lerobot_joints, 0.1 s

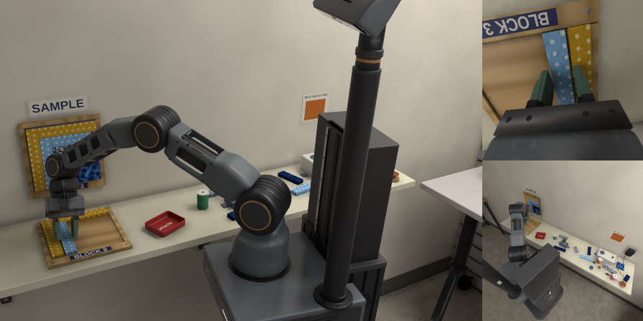R joints 39 57 68 20 68 29, 524 -293 915, 6 36 -93, 97 20 14, 35. Torso joints 545. Base. Camera 434 944 1697, -29 -86 -42, -95 30 4
{"j1.pos": 38.6, "j2.pos": 56.7, "j3.pos": 68.0, "j4.pos": 20.3, "j5.pos": 67.5, "j6.pos": 28.7, "grip.pos": 37, "t1.pos": 545.4, "forward.pos": 0.0, "left.pos": 0.0, "turn_left.pos": 0.0}

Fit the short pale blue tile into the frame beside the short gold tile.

{"j1.pos": 38.6, "j2.pos": 56.3, "j3.pos": 68.1, "j4.pos": 20.3, "j5.pos": 67.7, "j6.pos": 28.7, "grip.pos": 37, "t1.pos": 545.4, "forward.pos": 0.0, "left.pos": 0.0, "turn_left.pos": 0.0}
